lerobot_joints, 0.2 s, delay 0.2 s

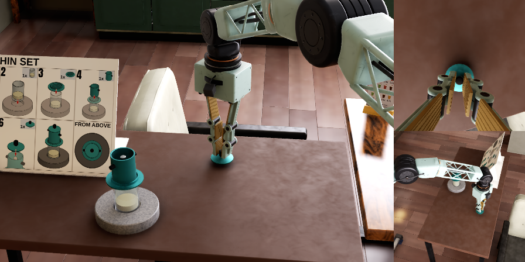R joints -30 76 39 0 65 -121, 973 541 45, 0 0 -100, 49 87 0, 15. Torso joints 216. Camera -427 448 938, 85 10 -52, 11 -99 -1
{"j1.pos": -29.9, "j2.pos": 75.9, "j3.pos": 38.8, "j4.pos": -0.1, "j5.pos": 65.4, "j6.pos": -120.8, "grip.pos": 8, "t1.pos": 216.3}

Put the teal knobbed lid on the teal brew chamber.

{"j1.pos": -31.0, "j2.pos": 71.1, "j3.pos": 42.2, "j4.pos": -0.1, "j5.pos": 66.8, "j6.pos": -119.7, "grip.pos": 6, "t1.pos": 216.5}
